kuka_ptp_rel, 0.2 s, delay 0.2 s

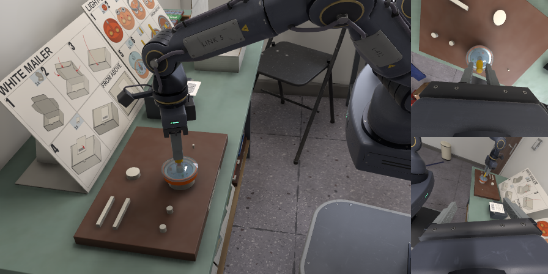R joints 6 18 3 98 45 74 43, 446 -88 317, 0 90 -43, 89 20 40, 110. L joints 37 34 24 81 -36 65 -152, 492 422 118, 0 1 -100, 52 -85 -1, 28. Torso joints 496. Base. Camera 148 1024 670, 33 -72 -61, -92 -38 -5

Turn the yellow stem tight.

L: GRIP(50.4)
